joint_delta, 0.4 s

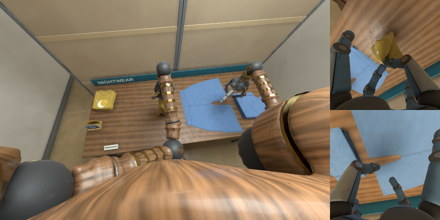R joints 88 53 -83 90 52 -96 -32, 547 -658 188, 0 0 -100, 87 49 0, 45, tips 0 -33 179, 146 0 157, 0 32 179, -146 0 158. L joints -83 41 69 106 -42 -116 -92, 545 -87 268, 1 -2 -100, 3 100 -2, 0, tips 0 12 174, 116 0 177, 0 -7 173, -116 0 177. Torso joints 546. Base. Camera 97 -17 970, 44 -7 -89, -16 -99 0

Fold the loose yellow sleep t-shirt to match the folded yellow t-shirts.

R500500500501500499500501t500500500i500500500m500501500r500500500 L497554533511427523500499t500481487i500500500m500526479r500500500 B500500500
